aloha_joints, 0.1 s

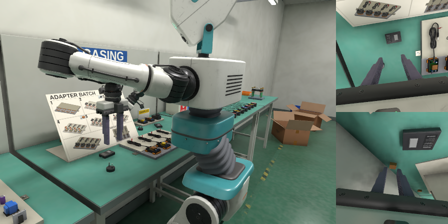R joints 86 18 -115 43 -41 37 130, 719 -96 835, 40 52 -76, -80 60 -1, 30. L joints 111 57 -114 130 -85 78 -109, 342 220 899, 0 0 -100, 0 -100 0, 56. Torso joints 334. Base. Camera -325 782 1227, 56 -80 -23, -81 -58 5
[1.944, 0.988, -1.994, 2.270, -1.483, 1.359, -1.910, 0.44, 1.502, 0.319, -2.000, 0.758, -0.722, 0.653, 2.264, 0.23, 0.334, 0.000, 0.000, 0.000]

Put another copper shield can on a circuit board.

[1.943, 0.986, -1.994, 2.265, -1.481, 1.359, -1.914, 0.44, 1.492, 0.300, -1.996, 0.720, -0.717, 0.676, 2.258, 0.24, 0.333, 0.000, 0.000, 0.000]
